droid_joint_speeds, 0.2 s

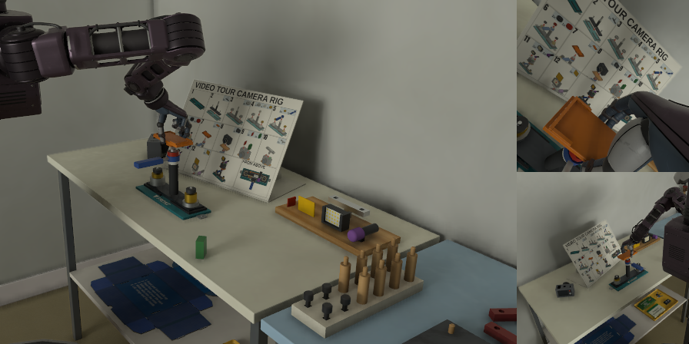R joints 101 32 -123 125 42 -69 108, 460 -60 182, 0 0 -100, 100 2 0, 47, tips 12 11 104, 20 71 106, 6 71 105, -8 36 47, -18 35 43. Torso joints 675. Base. Camera -303 -1368 636, 59 73 -34, 78 -62 3

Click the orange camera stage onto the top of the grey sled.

[0.00, 0.00, 0.00, 0.00, 0.00, 0.00, 0.00, 0.60, 0.000, -0.020, 0.015, -0.002, 0.007, 0.000, 0.000, 0.010, 0.005, 0.000, 0.000, 0.000, 0.000, 0.000, 0.000, 0.000, 0.000, 0.000, 0.00]
